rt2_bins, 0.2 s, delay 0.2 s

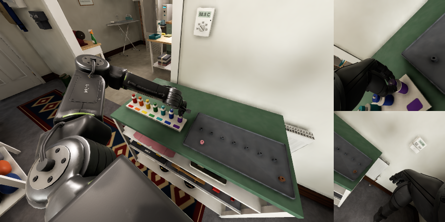R 376 -427 283, 0 0 -100, 100 0 0, 81, tips 13 -10 103, 18 89 104, 3 90 105, -11 90 102, -24 88 86. L 512 253 90, 0 0 -100, -99 -12 0, 13, tips 12 -25 105, 20 -49 106, 5 -50 106, -8 -36 47, -18 -35 43. Base. Head 38 46. Camera 116 49 559, 55 43 -72, 61 -79 0

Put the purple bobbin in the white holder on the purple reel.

0 128 128 128 128 128 128 0 128 128 128 128 128 128 128 128 128 128 128 128 128 128 128 128 128 128 128 128 128 255 129 131 129 129 126 129 128 128 128 128 128 128 128 128 128 128 128 128 128 128
